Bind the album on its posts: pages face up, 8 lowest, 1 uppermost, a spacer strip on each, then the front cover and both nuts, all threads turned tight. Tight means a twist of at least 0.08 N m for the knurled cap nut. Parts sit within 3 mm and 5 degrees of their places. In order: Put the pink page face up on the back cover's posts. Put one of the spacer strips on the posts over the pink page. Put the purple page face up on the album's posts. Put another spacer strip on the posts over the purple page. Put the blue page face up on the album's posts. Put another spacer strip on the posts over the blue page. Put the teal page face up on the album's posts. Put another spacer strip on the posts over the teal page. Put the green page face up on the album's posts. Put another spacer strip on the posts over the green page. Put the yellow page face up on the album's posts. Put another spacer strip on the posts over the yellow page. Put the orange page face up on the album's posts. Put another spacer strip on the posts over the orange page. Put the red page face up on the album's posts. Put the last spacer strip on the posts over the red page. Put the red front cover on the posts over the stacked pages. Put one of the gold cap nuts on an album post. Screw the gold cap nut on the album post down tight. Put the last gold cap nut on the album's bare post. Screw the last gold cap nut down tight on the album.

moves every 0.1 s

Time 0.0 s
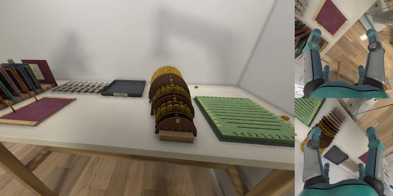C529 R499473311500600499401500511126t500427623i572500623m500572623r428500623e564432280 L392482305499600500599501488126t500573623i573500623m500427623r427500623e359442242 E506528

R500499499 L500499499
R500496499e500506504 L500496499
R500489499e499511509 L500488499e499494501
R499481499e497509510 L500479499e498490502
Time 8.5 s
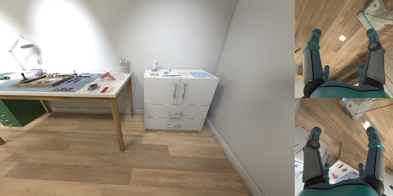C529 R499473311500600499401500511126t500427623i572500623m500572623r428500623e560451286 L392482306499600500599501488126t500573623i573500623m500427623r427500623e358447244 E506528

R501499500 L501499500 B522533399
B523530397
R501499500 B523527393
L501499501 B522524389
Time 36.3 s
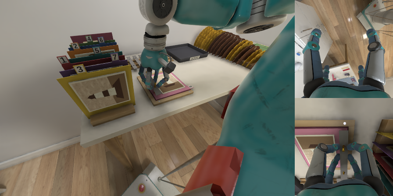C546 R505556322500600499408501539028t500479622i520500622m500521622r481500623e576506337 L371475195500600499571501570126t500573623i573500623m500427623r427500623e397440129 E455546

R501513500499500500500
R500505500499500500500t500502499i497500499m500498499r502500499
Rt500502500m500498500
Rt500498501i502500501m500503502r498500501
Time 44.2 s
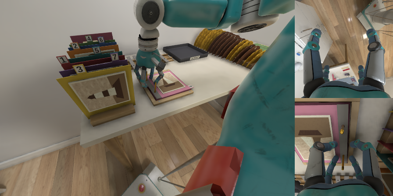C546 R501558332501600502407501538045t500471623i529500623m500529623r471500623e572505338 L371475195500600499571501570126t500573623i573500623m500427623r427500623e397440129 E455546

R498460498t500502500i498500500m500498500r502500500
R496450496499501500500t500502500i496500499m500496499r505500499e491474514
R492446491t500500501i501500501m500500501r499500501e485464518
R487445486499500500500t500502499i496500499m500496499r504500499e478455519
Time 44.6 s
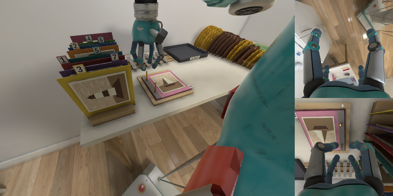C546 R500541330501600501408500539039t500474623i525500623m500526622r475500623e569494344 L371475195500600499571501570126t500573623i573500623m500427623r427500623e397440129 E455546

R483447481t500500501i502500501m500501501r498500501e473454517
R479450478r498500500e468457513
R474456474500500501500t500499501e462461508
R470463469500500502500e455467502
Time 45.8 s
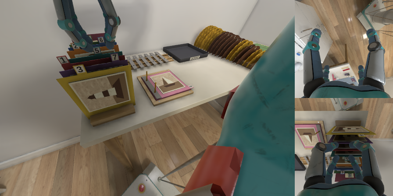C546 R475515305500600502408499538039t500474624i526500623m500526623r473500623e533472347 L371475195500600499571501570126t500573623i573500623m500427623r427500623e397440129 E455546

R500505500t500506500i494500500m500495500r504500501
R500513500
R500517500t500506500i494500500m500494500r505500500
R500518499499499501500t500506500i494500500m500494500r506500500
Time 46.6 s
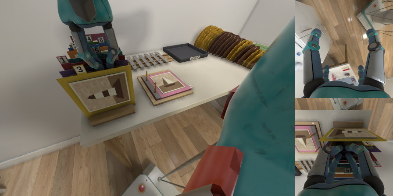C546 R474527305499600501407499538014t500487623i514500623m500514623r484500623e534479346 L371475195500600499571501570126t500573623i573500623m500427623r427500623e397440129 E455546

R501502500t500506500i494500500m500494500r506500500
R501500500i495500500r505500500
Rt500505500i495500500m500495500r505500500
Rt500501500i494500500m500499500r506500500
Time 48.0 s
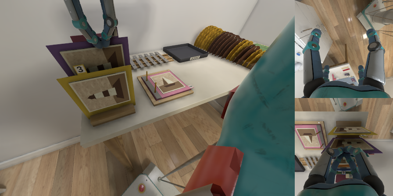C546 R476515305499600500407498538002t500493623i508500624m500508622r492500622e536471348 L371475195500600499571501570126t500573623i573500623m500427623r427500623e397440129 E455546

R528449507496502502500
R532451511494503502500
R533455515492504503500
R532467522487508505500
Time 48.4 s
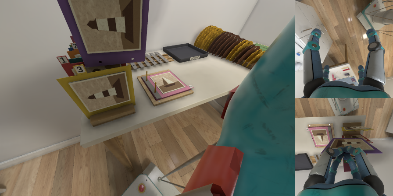C546 R490492310494599492409498542002t500493623i508500624m500508622r492500622e553460350 L371475195500600499571501570126t500573623i573500623m500427623r427500623e397440129 E455546

R530480528483512506500
R526492531481515506500
R521501530481515506500
R516508529481515506500
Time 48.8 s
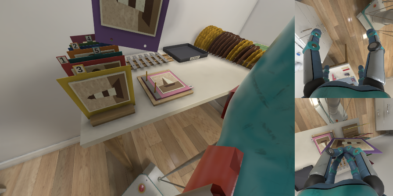C546 R500487321482594470418503557002t500493623i508500624m500508622r492500622e580460346 L371475195500600499571501570126t500573623i573500623m500427623r427500623e397440129 E455546

R514512529482515505500
R514515528482516505500
R514517527482516506500
R514518525482515506500
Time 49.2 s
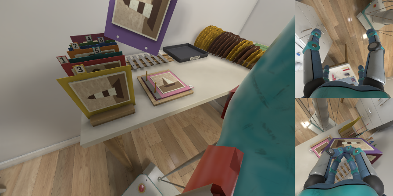C546 R506493333465580451433515573002t500493623i508500624m500508622r492500622e595460339 L371475195500600499571501570126t500573623i573500623m500427623r427500623e397440129 E455546

R514519522481515506500
R515521519481516506500
R517523516482516506500
R519525512482515506500
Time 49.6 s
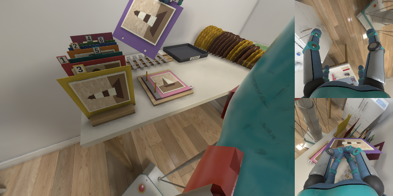C546 R513503343443558441451534580002t500493623i508500624m500508622r492500622e603462334 L371475195500600499571501570126t500573623i573500623m500427623r427500623e397440129 E455546

R521527508482515507500e517514488
R523530501482516507500e520521485
R525534495482516507500e523529480
R528538488483516508500e527541472
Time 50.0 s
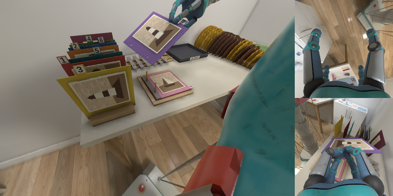C546 R522516345424534444466552578002t500493623i508500624m500508622r492500622e611471328 L371475195500600499571501570126t500573623i573500623m500427623r427500623e397440129 E455546

R531541483483516508500e529548463
R531542480484515507500e525553457
R526539482486513507500e517553455
R518532487490509505500e507545464
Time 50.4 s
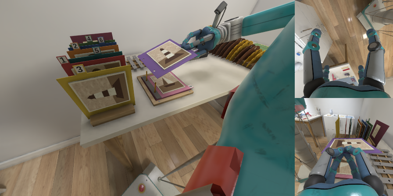C546 R534533338410513458476566571002t500493623i508500624m500508622r492500622e622493310 L371475195500600499571501570126t500573623i573500623m500427623r427500623e397440129 E455546

R510523492494505502500e501531476
R504512496497502501500
hold
R500499500500500500500
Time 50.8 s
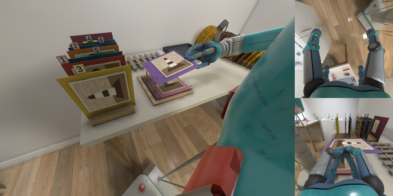C546 R537539336408508462478570568002t500493623i508500624m500508622r492500622e622501303 L371475195500600499571501570126t500573623i573500623m500427623r427500623e397440129 E455546

hold
R500500500
R500505500499500503500e495514495
R500511500497500506500e489526491
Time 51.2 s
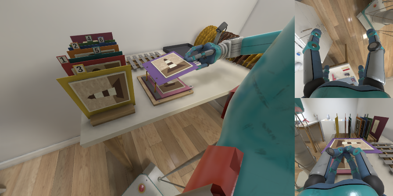C546 R537540336408506462477570568002t500493623i508500624m500508622r492500622e621504303 L371475195500600499571501570126t500573623i573500623m500427623r427500623e397440129 E455546

R500513500497500505500e488525492
R500512500499500503500e490519494
R500507500e493513495
R500503500500500501500e495509496
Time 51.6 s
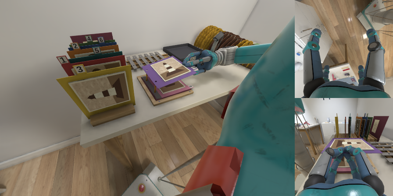C546 R537546337407500462473570566002t500493623i508500624m500508622r492500622e617512300 L371475195500600499571501570126t500573623i573500623m500427623r427500623e397440129 E455546

R500502500e496507497
R500503500e497507496
R500502500e496507496
R500502500e496507496
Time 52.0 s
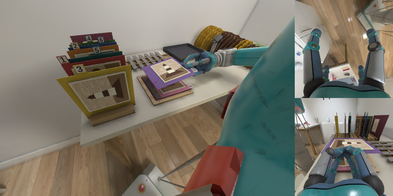C546 R537547337407500462473570566002t500493623i508500624m500508622r492500622e615516298 L371475195500600499571501570126t500573623i573500623m500427623r427500623e397440129 E455546

R501502500e496506496
R501502499e497506496
Re497506496
hold
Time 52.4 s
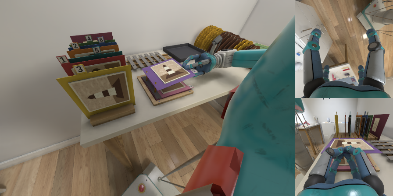C546 R537548337407500462473570566002t500493623i508500624m500508622r492500622e614518296 L371475194500600499571501570126t500573623i573500623m500427623r427500623e397440129 E455546

R499499499
hold
R499500500
hold
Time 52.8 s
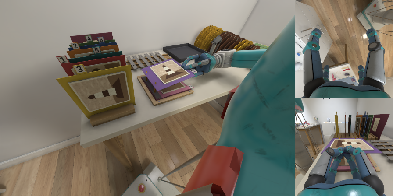C546 R537548337407500462473570566002t500493623i508500624m500508622r492500622e613519296 L371475195500600499571501570126t500573623i573500623m500427623r427500623e397440129 E455546

R500499501
R501499501
R501500500
R500501499
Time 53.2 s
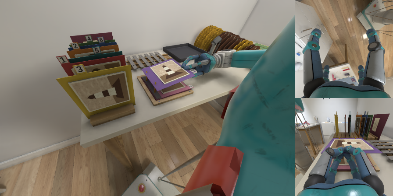C546 R537549337407500462473570566002t500493623i508500624m500508622r492500622e613519297 L371475195500600499571501570126t500573623i573500623m500427623r427500623e397440129 E455546

R500501499
hold
hold
hold
R500504499501500497500
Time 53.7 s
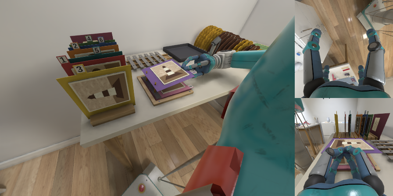C546 R537549337407501462473570566002t500493623i508500624m500508622r492500622e613519296 L371475195500600499571501570126t500573623i573500623m500427623r427500623e397440129 E455546

R500509499501500495500
R500510499502500495500
R499508500502500495500
R500504500
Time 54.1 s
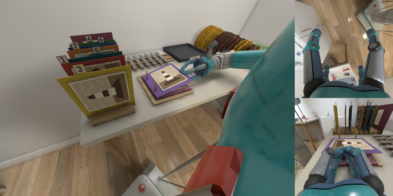C546 R537554336408509462479570568002t500493623i508500624m500508622r492500622e613518297 L371475195500600499571501570126t500573623i573500623m500427623r427500623e397440129 E455546

hold
hold
hold
R500499499501500499500t500526478i464500464m500465467r534500467
R499499499t500510490i481500483m500483485r517500485
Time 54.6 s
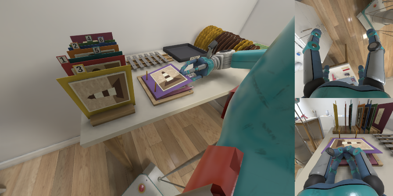C546 R537554336408510462479570568002t500493623i508500624m500508622r492500622e613518297 L371475195500600499571501570126t500573623i573500623m500427623r427500623e397440129 E455546

R499499499501500498500t500489499i507500497m500508499r491500499
Rt500481501i518500500m500518501r482500501
R500498500500500499500t500478502i520500501m500521502r479500502
Rt500487501m500516502r485500502
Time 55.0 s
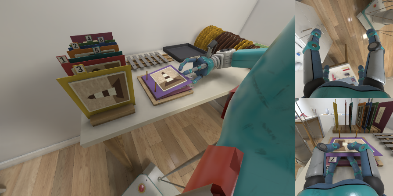C546 R536554336408512462481570569037t500474623i524500623m500524623r476500622e614517297 L371475195500600499571501570126t500573623i573500623m500427623r427500623e397440129 E455546

R500499500t500496500i506500500m500506501r494500501
Rt500501500i501500500
hold
R502498500501500499500
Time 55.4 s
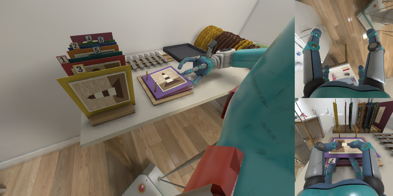C546 R536554336408512462481570569041t500473623i527500623m500527623r473500623e614517297 L371475195500600499571501570126t500573623i573500623m500427623r427500623e397440129 E455546

R510497504502500495500
R519495508504500491500
R524491512507499486500
R524488515510496483500
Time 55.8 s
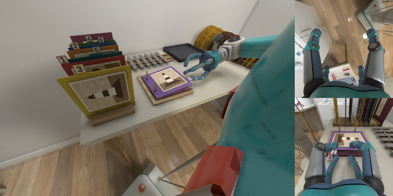C546 R543553339411526463490567573040t500473623i527500623m500527623r473500623e619510299 L371475195500600499571501570126t500573623i573500623m500427623r427500623e397440129 E455546

R518485520514491484500r501500500
R510484523516486488500
R503484525517483491500
R500485526517481493500
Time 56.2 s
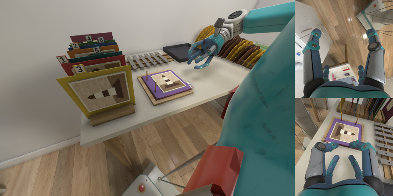C546 R549547349426552457487551585040t500473623i527500623m500527623r473500623e619498310 L371475195500600499571501570126t500573623i573500623m500427623r427500623e397440129 E455546

R496486526516480493500
R492487526516481493500
R488489527517481493500
R486490527517481493500
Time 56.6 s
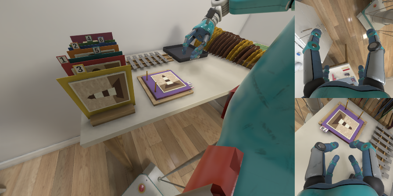C546 R545542362449572454462529588040t500473623i527500623m500527623r474500623e610493323 L371475195500600499571501570126t500573623i573500623m500427623r427500623e397440129 E455546

R483491527516481493500
R480492527516481493500
R480495527517481493500
R480497526517481493500
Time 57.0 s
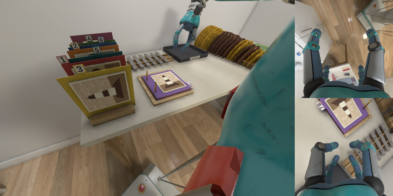C546 R537540374470587462439513578040t500473623i527500623m500527623r474500623e597490334 L371475195500600499571501570126t500573623i573500623m500427623r427500623e397440129 E455546

R480499523517481493500
R481503521517481493500
R483507520516481493500
R484510518516481494500
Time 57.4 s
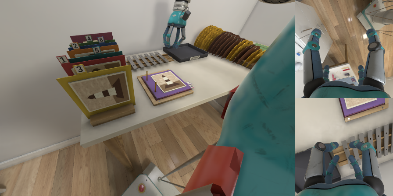C546 R529543384488597479420503560040t500473623i527500623m500527623r474500623e585490341 L371475195500600499571501570126t500573623i573500623m500427623r427500623e397440129 E455546

R486513516516482494500
R487516513515483494500
R490517510512487495500
R493516506508491497500
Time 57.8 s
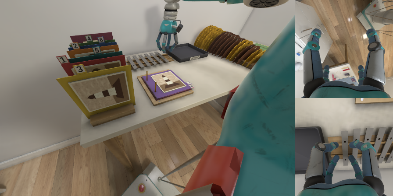C546 R524551390499600497409500540040t500473623i527500623m500527623r474500623e579492342 L371475195500600499571501570126t500573623i573500623m500427623r427500623e397440129 E455546

R497509503504495499500
hold
hold
hold
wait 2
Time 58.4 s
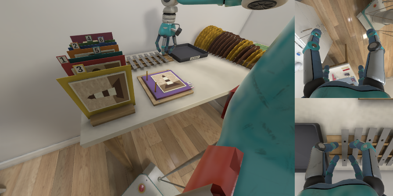C546 R524552391500600499407500538040t500473623i527500623m500527623r474500623e578493342 L371475195500600499571501570126t500573623i573500623m500427623r427500623e397440129 E455546

hold
R501499499
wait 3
R500504500
R499510500
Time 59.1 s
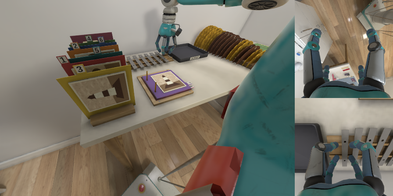C546 R524553390500600499407500538040t500473623i527500623m500527623r474500623e578494342 L371475195500600499571501570126t500573623i573500623m500427623r427500623e397440129 E455546

R499512500
R499511500500501500500
R500509499
R500507499
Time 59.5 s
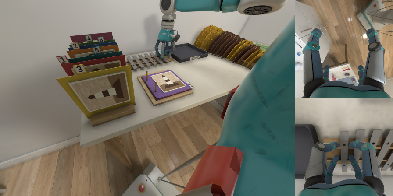C546 R524559390500600499408500539040t500473623i527500623m500527623r474500623e576496342 L371475195500600499571501570126t500573623i573500623m500427623r427500623e397440129 E455546

R500505500
R500504500
R500502499
R500501499
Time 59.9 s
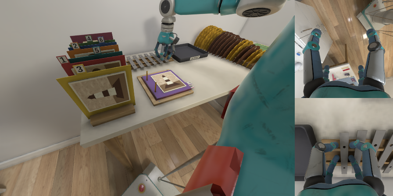C546 R523561390500600499408500539040t500473623i527500623m500527623r474500623e576497341 L371475195500600499571501570126t500573623i573500623m500427623r427500623e397440129 E455546

hold
hold
hold
Rt500505500i496500500m500495500r505500500
hold
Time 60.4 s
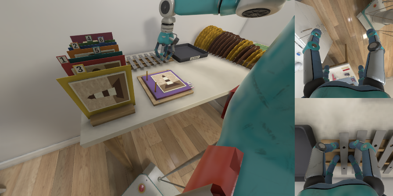C546 R523561390500600499408500539036t500476623i525500623m500525623r475500623e575497341 L371475195500600499571501570126t500573623i573500623m500427623r427500623e397440129 E455546

Rt500505500i496500500m500495500r505500500
Rt500503500i496500500m500496500r504500500
Rt500502499i497500499m500496498r504500498
Rt500504498i494500498m500493497r507500497
